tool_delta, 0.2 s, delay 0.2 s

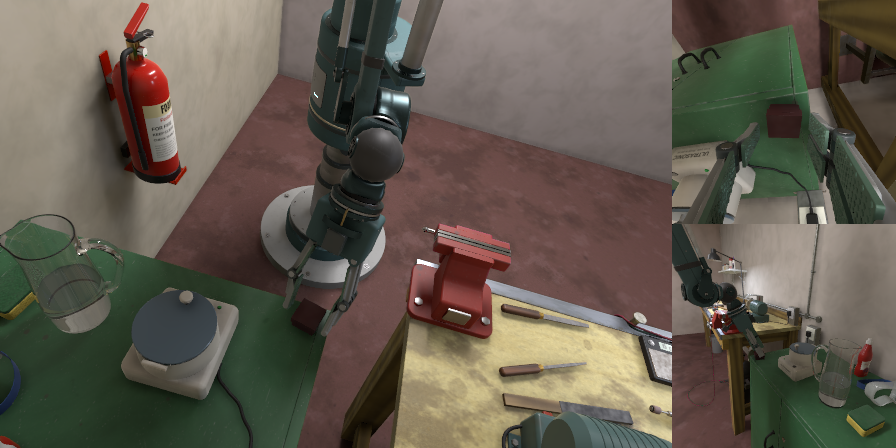R 71 681 393, -21 89 -40, 89 1 -45, 73. Camera 1465, 13 74 66, 99 -17 0

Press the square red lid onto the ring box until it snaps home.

R496493444500500500500
